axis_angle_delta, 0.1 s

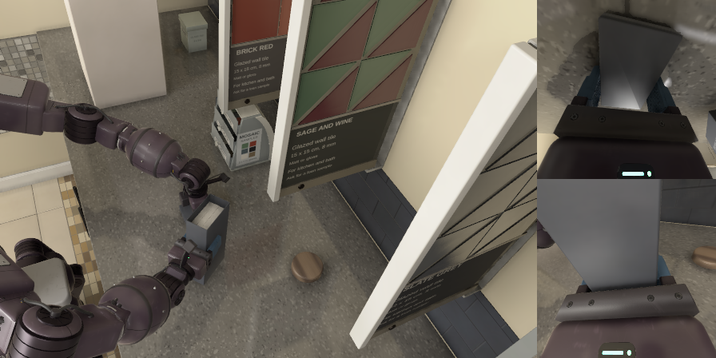R 637 -327 1076, 79 62 -1, 62 -79 1, 58. L 677 -130 926, 1 1 -100, 1 -100 -1, 67. Camera 429 -949 2077, 34 56 -76, 90 -42 9

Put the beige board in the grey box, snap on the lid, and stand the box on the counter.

right position: 0.0 0.0 0.1; rotation: 0.66 -0.75 -0.06 0.1; gripper: 4.8
left position: 0.0 0.0 1.2; rotation: -0.08 -0.97 0.21 0.1; gripper: 5.7
